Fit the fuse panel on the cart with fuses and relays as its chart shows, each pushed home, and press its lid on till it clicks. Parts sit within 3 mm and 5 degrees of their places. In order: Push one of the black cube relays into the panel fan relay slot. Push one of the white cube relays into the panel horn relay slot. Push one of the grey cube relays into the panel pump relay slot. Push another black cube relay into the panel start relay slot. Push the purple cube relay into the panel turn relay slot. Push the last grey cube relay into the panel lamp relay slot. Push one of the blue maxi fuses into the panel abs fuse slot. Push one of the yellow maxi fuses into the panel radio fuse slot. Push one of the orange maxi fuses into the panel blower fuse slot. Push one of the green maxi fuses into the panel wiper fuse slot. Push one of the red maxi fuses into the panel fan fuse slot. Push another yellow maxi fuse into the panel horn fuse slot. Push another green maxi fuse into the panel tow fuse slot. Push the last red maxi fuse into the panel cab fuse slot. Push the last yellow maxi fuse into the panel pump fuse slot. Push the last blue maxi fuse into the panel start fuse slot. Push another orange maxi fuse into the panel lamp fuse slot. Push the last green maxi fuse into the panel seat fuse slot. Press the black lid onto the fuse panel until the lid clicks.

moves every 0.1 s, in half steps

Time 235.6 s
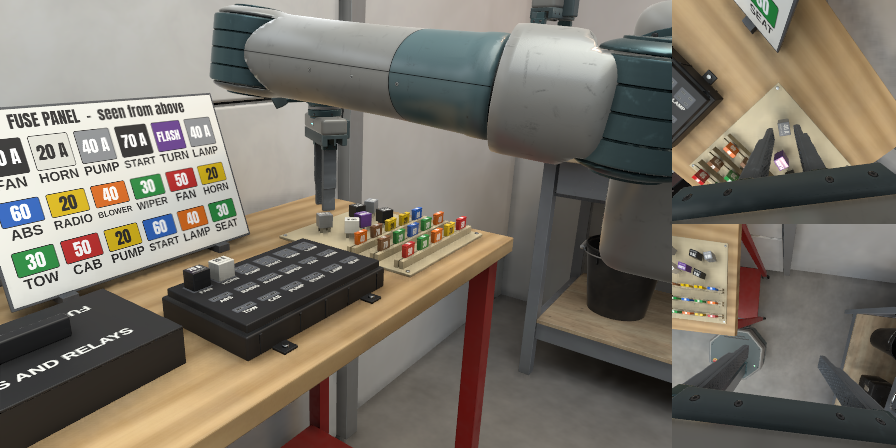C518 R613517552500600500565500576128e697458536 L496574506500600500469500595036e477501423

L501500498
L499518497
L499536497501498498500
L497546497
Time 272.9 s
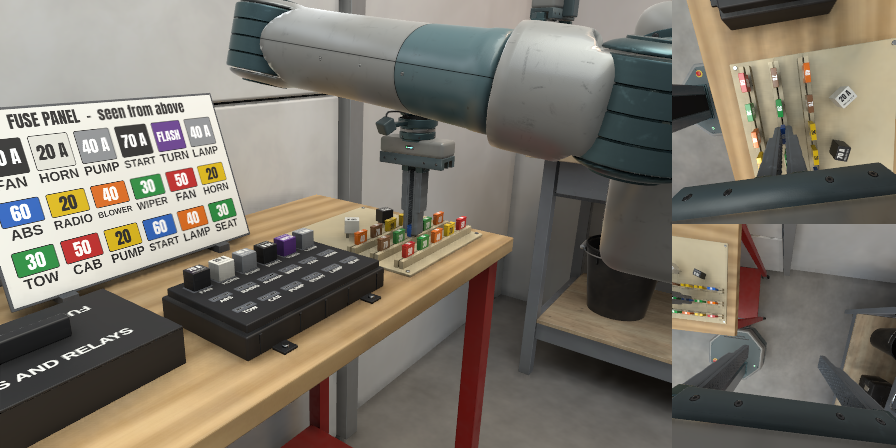C518 R613517552500600500565500576128e697458536 L537581491500600500422500563007e482498429

L487432481
L471414463
L448416439
L431430420
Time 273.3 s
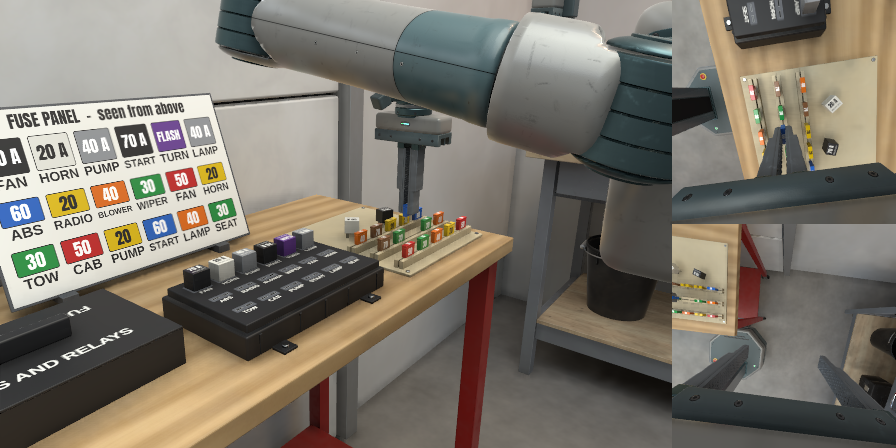C518 R613517553500600500565500576128e697458536 L533569487500600500422500563007e479490422

L419452407e450472387
L414466400
L413476397
L413482397
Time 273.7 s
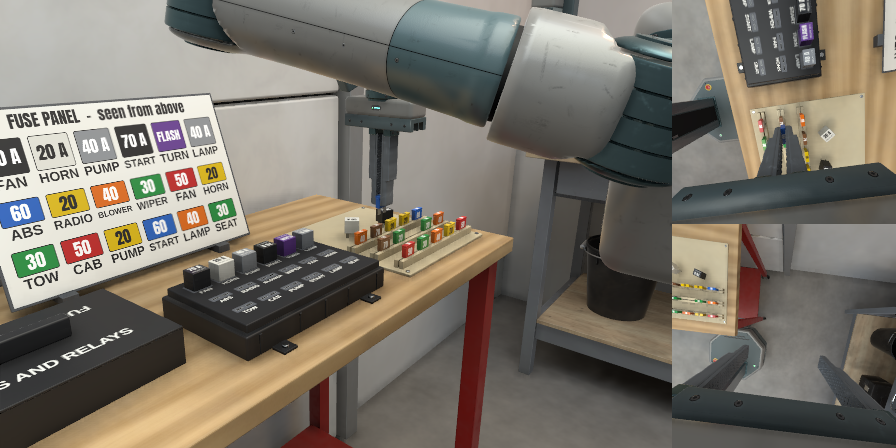C518 R613517552500600500565500576128e697458536 L519562471500600501422500563007e470487402

L412486399
L410490398e471508369
L411496396e478512365
L411500396e485512364
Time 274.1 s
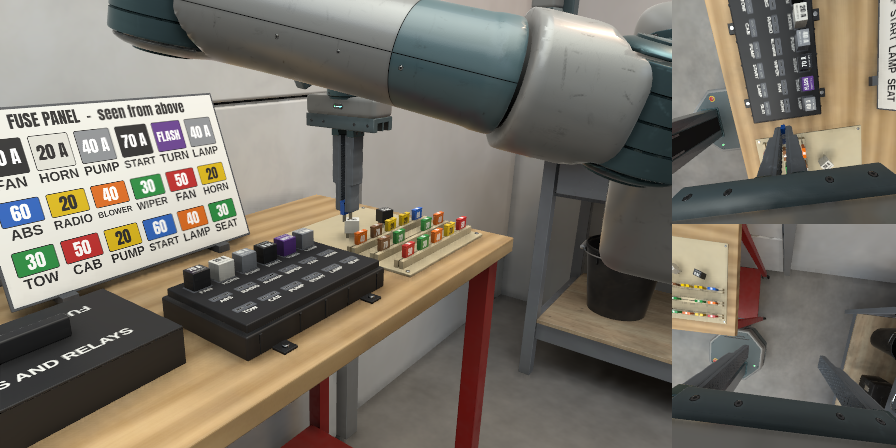C518 R613517552500600500565500576128e697458536 L504561455500600500422500563007e465488379

L411502396
L411504396
L411508396
L412510399
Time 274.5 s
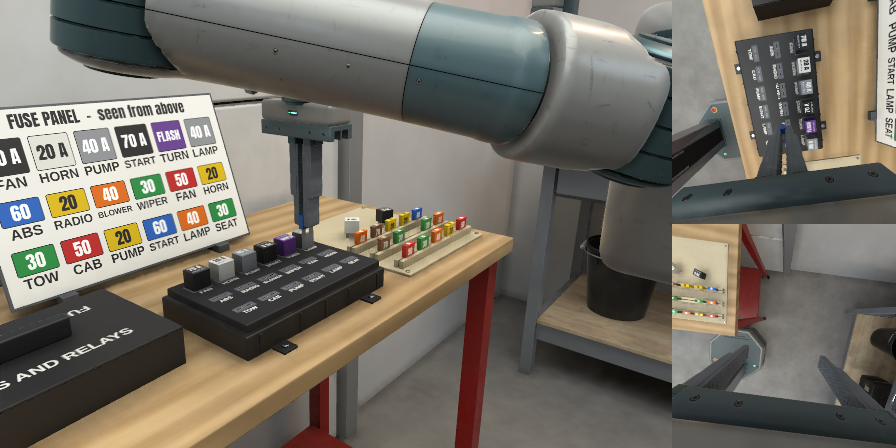C518 R613517552500600500565500576128e697458536 L489561438500600500422500563007e464492356

L412512399
L414514400e521526389
L418518404e524524397
L425522414
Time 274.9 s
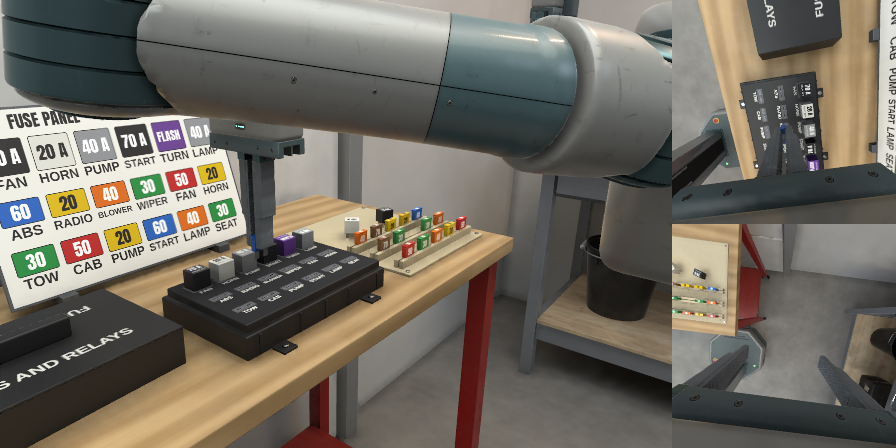C518 R613517552500600500565500576128e697458536 L475564421500600500422500563007e467497336

L438526428
L453528444
L472528465
L486526483
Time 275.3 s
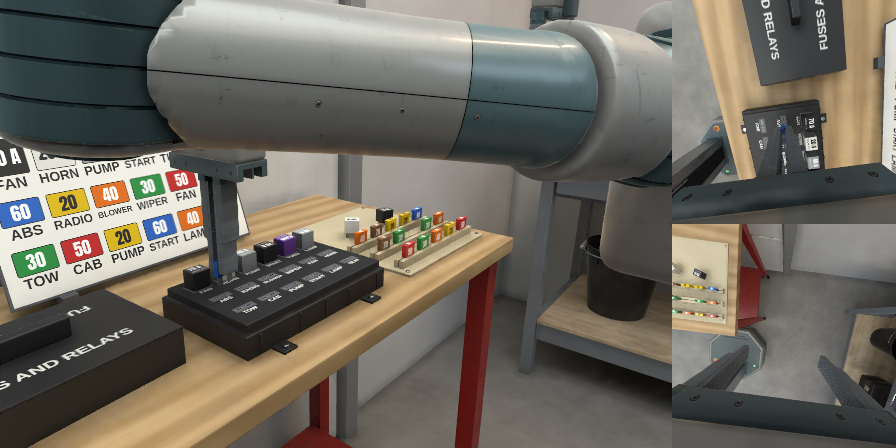C518 R613517552500600500565500576128e697458537 L465569411500600500422500563007e470501326

L496516494
hold
hold
hold
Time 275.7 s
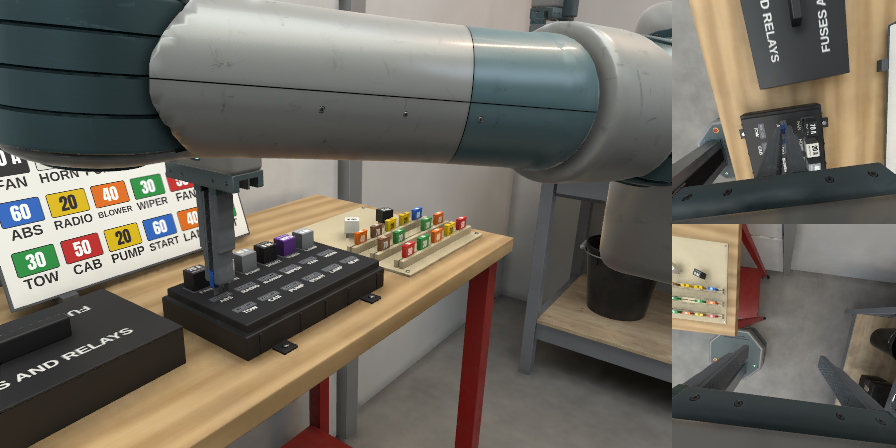C518 R613517552500600500565500576128e697458537 L465571410500600500422500563007e470502326

hold
hold
L502500501
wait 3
L501502498
L501508498
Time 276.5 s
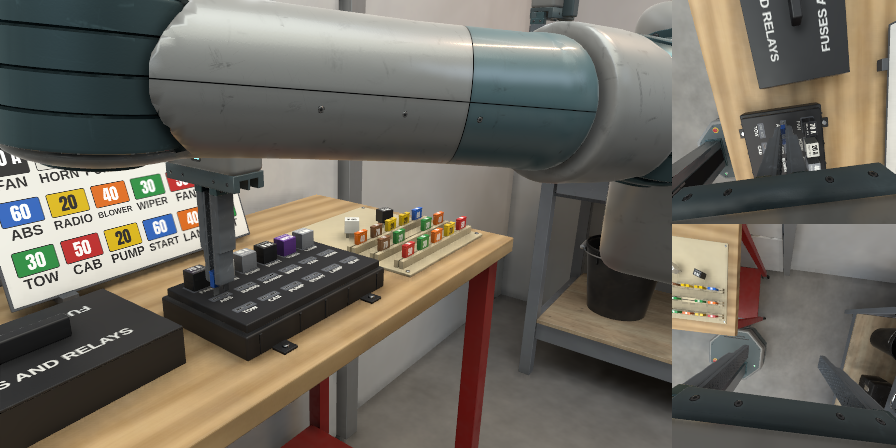C518 R613517552500600500565500576128e697458537 L465571411500600500422500563007e470502326

L501516498
L501522498
L501526498
L503532499
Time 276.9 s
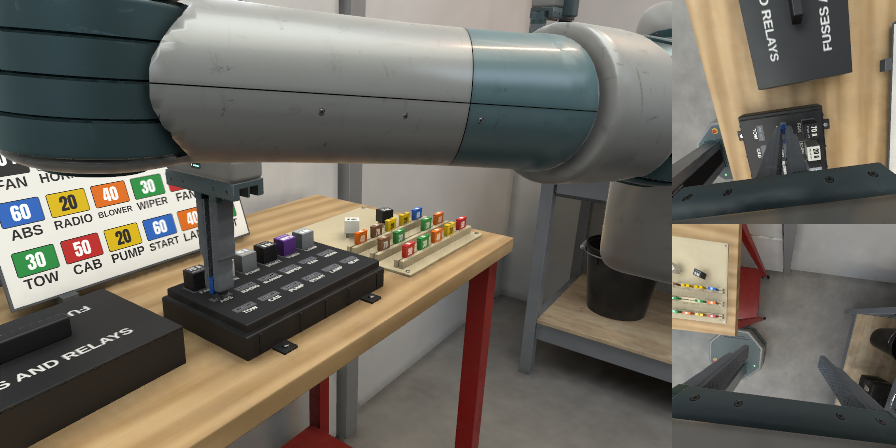C518 R613517552500600500565500576128e696458537 L465574410499600500422500563007e470503326

L503534499
L503538499501500498500
L503534499
L503528499
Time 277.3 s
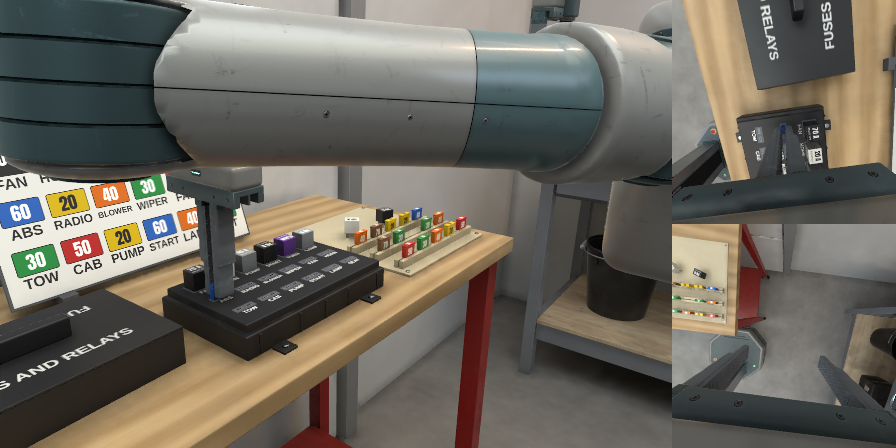C518 R614517552500600500565500576128e696458537 L465575410499600500422499563007e470504326

L503514499
L503500499
L503496499
hold
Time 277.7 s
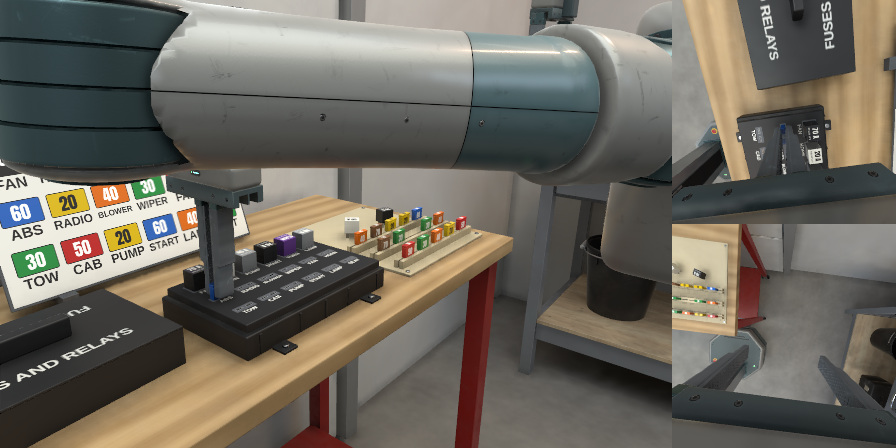C518 R613517552500600500565500576128e696458537 L465575410500600500422500563007e470505326

hold
hold
hold
hold
L502496501500500500515
